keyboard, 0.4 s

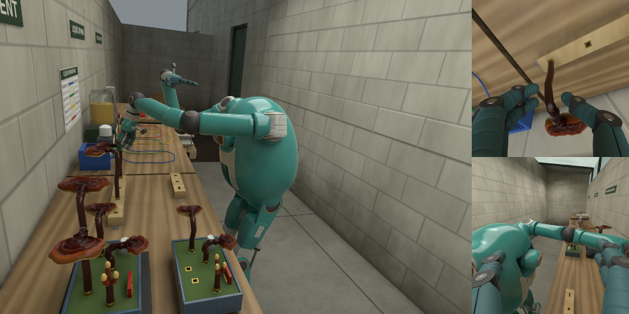R -258 127 1474, 54 7 -84, -84 -2 -55, 126, tips 0 -75 146, 12 74 147, -12 74 147. L -481 420 1263, -31 95 7, -21 0 -98, 31, tips 0 24 146, 12 -24 146, -12 -24 146. Base. Camera 616, 3 31 95, 100 -10 0

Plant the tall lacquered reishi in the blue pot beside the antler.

L> a10 f22 w1 x13 thumb 0 -6 0 index 0 3 0 middle 0 5 0
